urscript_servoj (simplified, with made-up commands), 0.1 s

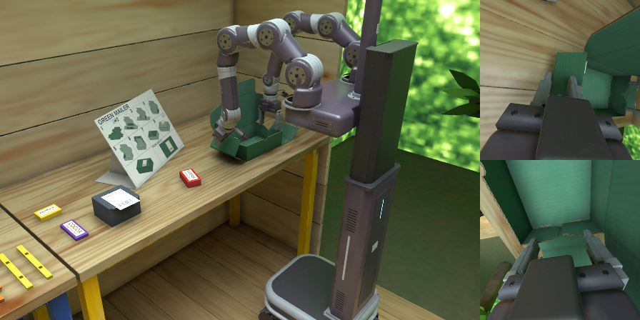R joints -7 54 25 86 0 16 -82, 452 -142 85, -1 0 -100, 100 -1 -1, 90. L joints 11 47 42 97 -35 -44 29, 461 179 102, 56 -30 -77, 0 -93 36, 34. Torso joints 848. Base. Camera -703 1339 826, 60 -66 -45, -74 -67 1
right: servoj([-0.1178, 0.9403, 0.4405, 1.4947, -0.0073, 0.2715, -1.4381])
right: rq_move(11)
left: servoj([0.1998, 0.8193, 0.7334, 1.6990, -0.6094, -0.7761, 0.4976])
left: rq_move(162)
set_torso([0.848])
set_base([0.000, 0.000, 0.0000])

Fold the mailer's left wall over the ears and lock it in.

right: servoj([-0.1177, 0.9528, 0.4416, 1.4862, -0.0072, 0.2679, -1.4391])
left: servoj([0.1314, 0.8175, 0.7371, 1.7054, -0.5872, -0.8033, 0.5486])
left: rq_move(71)
